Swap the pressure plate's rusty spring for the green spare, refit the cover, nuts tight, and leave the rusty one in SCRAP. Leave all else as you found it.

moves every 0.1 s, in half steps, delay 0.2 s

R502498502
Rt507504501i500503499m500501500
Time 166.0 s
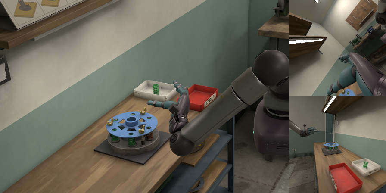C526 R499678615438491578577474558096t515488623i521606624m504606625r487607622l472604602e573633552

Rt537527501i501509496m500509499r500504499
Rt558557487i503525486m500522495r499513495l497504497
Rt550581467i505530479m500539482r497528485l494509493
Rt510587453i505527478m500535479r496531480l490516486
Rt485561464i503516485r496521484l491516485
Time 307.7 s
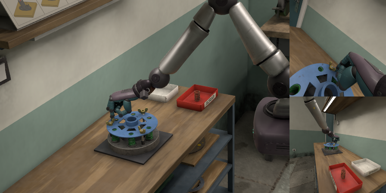C526 R451715646465594498408466519000t521544580i517551625m506544574r490540566l477538560e555612651

R509496483
R506498480i501494498
R504498480
R502498478
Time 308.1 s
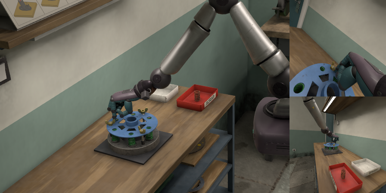C526 R452715645465594498408466519000t521544580i517548624m506544574r490540566l477538560e555611649

R502498478
R500498476
R496498476i501496498
R502498500500500500500
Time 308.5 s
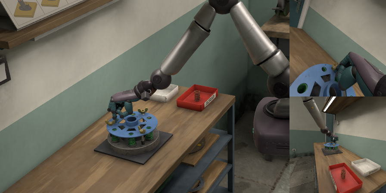C526 R452715643465594499408466519000t521544580i517547624m506544574r490540566l477538560e555611648

hold
Ri501496499
Ri500499500
hold
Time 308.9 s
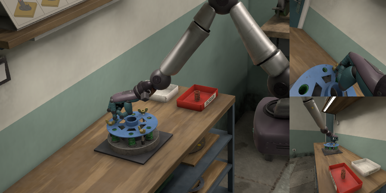C526 R452715642465594499408466519000t521544580i518545623m506544574r490540566l477538560e555611647

hold
R501498510
R502494520
R502484524
R502472518i500501500
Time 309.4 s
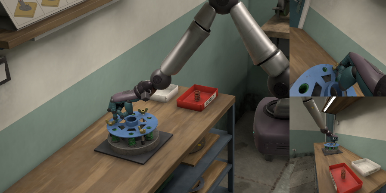C526 R452715643465594499408466519000t521544580i518544623m506544574r490540566l477538560e555611648

R507460515i500502501
R517454513
R544460528
R573472544i499502501
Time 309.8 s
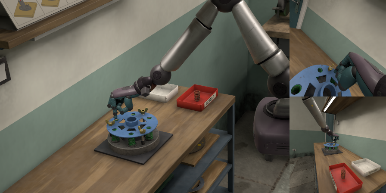C526 R453710646465594499408466519000t521544580i518546624m506544574r490540566l477538560e559608648

R597484560
R611492567
R611496567
R601498561
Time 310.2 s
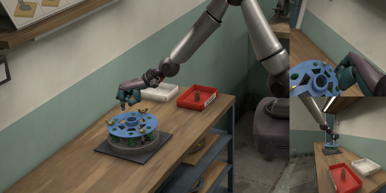C526 R463707652465594499408466519000t521544580i517547624m506544574r490540566l477538560e567605652

R582498549
R561498535
R538498521
hold
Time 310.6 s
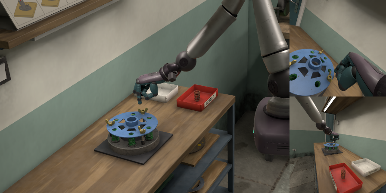C526 R479707662465594499408466519000t521544580i517548624m506544574r490540566l477538560e583604661

R510498505
hold
hold
hold
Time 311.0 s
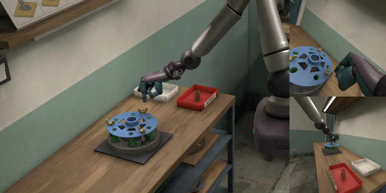C526 R481707663465594499408466519000t521544580i517548624m506544574r490540566l477538560e585604662

R502518502500498500500
R504536502
R504546502
R504544498
R516530481
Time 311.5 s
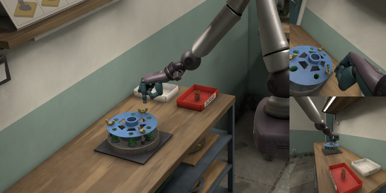C526 R481709663465594498408466519000t521544580i517548624m506544574r490540566l477538560e585605664

R525518462
R513506443
R487502441
R458500454
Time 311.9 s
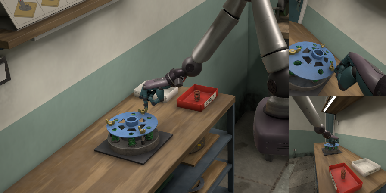C526 R483714661465594498408466518000t521544580i517549625m506544574r490540566l477538560e581606664

R440500479i500498499
R443498515i500499500
R460500545
R495498560e524524554
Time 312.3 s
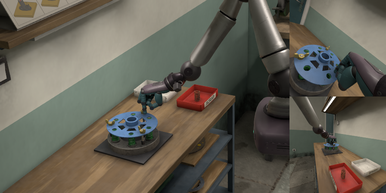C526 R479715655465594498408466518000t521544580i518545623m506544574r490540566l477538560e576606661

R529498561500500502500i499505502e548518554
R557498539i499506502e557504539
R570500508i499505501e551490512
R555500468
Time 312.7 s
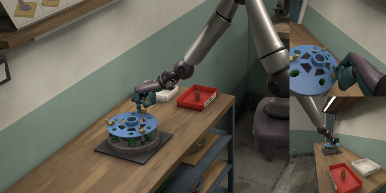C526 R475715661465594498408466518000t521544580i517546624m506544574r490540566l477538560e576609666

R529500442
R489500437
R460500449
R441500481
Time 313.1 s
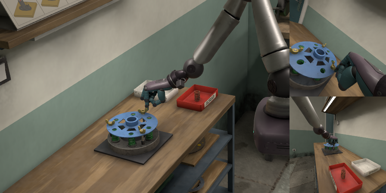C526 R483715660464593498408465518000t521544580i517549625m506544574r490540566l477538560e581607666

R439498513
R462498545i499504501
R491498561
R527498556
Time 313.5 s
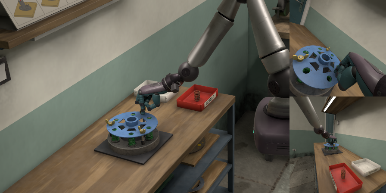C526 R477715655465594498408466518000t521544580i518545623m506544574r490540566l477538560e575608663

R555498541i499505502
R566500507i499506502
R558500473
R529500446i500501500
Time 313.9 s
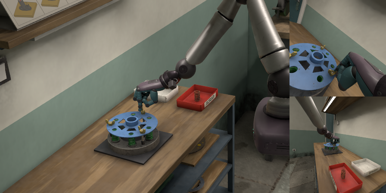C526 R477715662465594498408466518000t521544580i517549625m506544574r490540566l477538560e578609668

R493500435i500499500
R460500449
R439502465i500500501
R439500509i500501500
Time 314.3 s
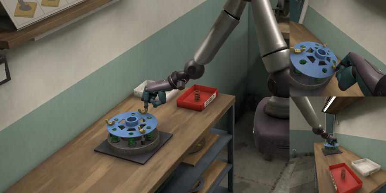C526 R483715659464593499408465519000t521544580i516552626m506544574r490540566l477538560e580607665

R456500543i500499500
R489498561i500502501
R523498562i500503501
R553498541i499504501e555504537
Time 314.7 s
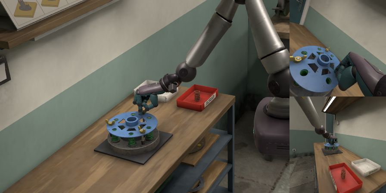C526 R475716656465594498408466518000t521544580i518545624m506544574r490540566l477538560e574608664

R567500510
R556500473i499502501
R535500447
R495500439i500501500
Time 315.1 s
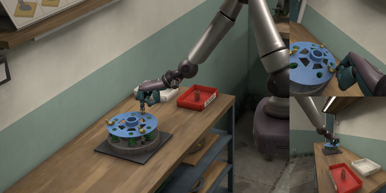C526 R479716663465593498408465518000t521544580i517549625m506544574r490540566l477538560e580610669

R464500447i500499500
R442500473i500501500
R437498505i499502501
R457498539i500502501
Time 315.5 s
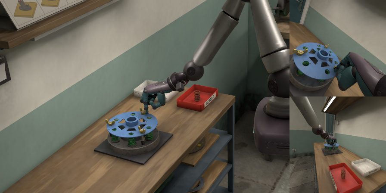C526 R482716656465593498408465519000t521544580i517548624m506544574r490540566l477538560e578607665

R485498561i499503501
R521498556
R547498544i500501501
R548498524
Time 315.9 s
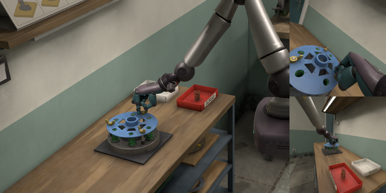C526 R474716658465594498408466518000t521544580i517546624m506544574r490540566l477538560e574610666

Ri500499500
Ri500498499
Ri500498499
Ri500498499
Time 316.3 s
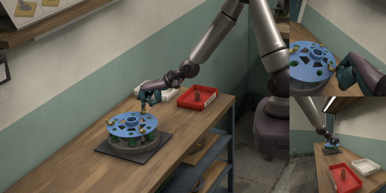C526 R480716664465593498408465518000t521544580i517550625m506544574r490540566l477538560e581610670

Ri500501500
hold
R506498497i501496499
R510498495i501494498
R513496491
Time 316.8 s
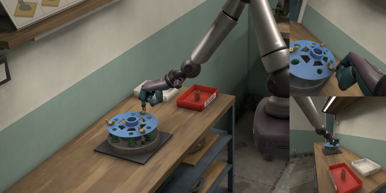C526 R481716664465593498408465518000t521544580i517551625m506544574r490540566l477538560e581610670

R513496489
R513496487i499500500
R511496485
R507496485i500499499
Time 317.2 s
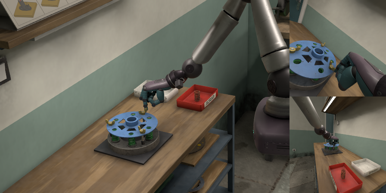C526 R482716663465593498408465518000t521544580i517548624m506544574r490540566l477538560e582609669

R505498482i500497499
R503498482
R503498482i501492497
R503498484i501494498
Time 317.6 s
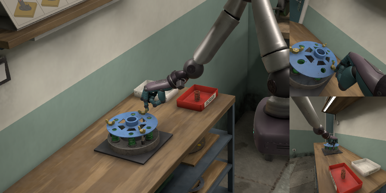C526 R483715661465593498408465518000t521544580i517549625m506544574r490540566l477538560e582608668

R501498484i502491496
R499498486i501494497
R495498484i501496498
R493500483
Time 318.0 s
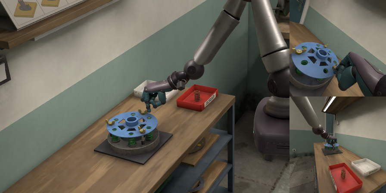C526 R483715659465593498408465518000t521544580i519541621m506544574r490540566l477538560e581607666

R492500481
R490500479
R504498498500500500500
R506498500
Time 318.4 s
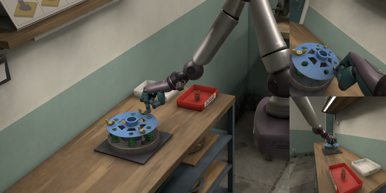C526 R482715658464593498408465519000t521544580i519539620m506544574r490540566l477538560e580607665

Ri499501501
R504498502i499504502
Ri498507503
hold
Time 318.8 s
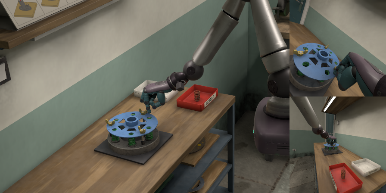C526 R482715657465594498408466518000t521544580i519539621m506544574r490540566l477538560e580607665

R503498506i498509503
R507498517i498509504
R510492523i498510504
R508482519i499505502
R507466513i500499500
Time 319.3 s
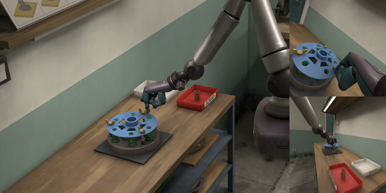C526 R483715659465593498408465519000t521544580i517548624m506544574r490540566l477538560e581607665

R506450504
R508434501502502500500
R512416495502504500500i500499500
R521400488506508499500
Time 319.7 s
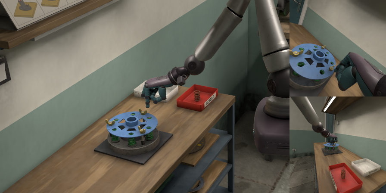C526 R484710661464593498408465519000t521544580i517549625m506544574r490540566l477538560e585605665

R532392481508512499500
R538398475508514499500
R538418477508514499500
R532438483506512499500
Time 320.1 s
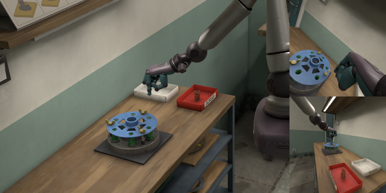C526 R488694659465594503409465522000t521544580i517547624m506544574r490540566l477538560e596595645

R525452486506510499500
R521464490504508498500
R517472493504506498500e524496452
R514480495502506498500e520498474
